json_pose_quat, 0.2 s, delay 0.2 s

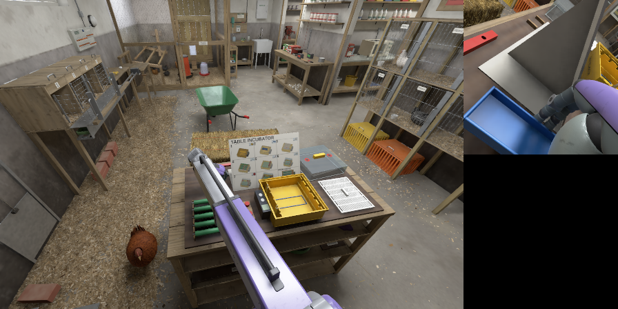R 781 -2 923, 0 0 -100, -7 -100 0, 46, tips 15 16 122, 23 77 123, 6 77 123, -8 29 72, -17 30 62. Base. Camera 40 147 1696, 75 -23 -62, -29 -96 0
{"arm": {"position": [0.781, -0.002, 0.923], "rotation": [0.002, -0.999, 0.035, -0.001], "gripper": 0.046, "thumb": [0.015, 0.016, 0.122], "index": [0.023, 0.077, 0.123], "middle": [0.006, 0.077, 0.123], "ring": [-0.008, 0.029, 0.072], "little": [-0.017, 0.030, 0.062]}, "base": [0.000, 0.000, 0.000]}

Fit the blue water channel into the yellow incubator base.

{"arm": {"position": [0.750, -0.012, 1.010], "rotation": [0.023, -0.999, -0.030, -0.001], "gripper": 0.031, "thumb": [0.016, 0.037, 0.117], "index": [0.022, 0.066, 0.122], "middle": [0.005, 0.065, 0.120], "ring": [-0.008, 0.028, 0.067], "little": [-0.015, 0.030, 0.059]}}
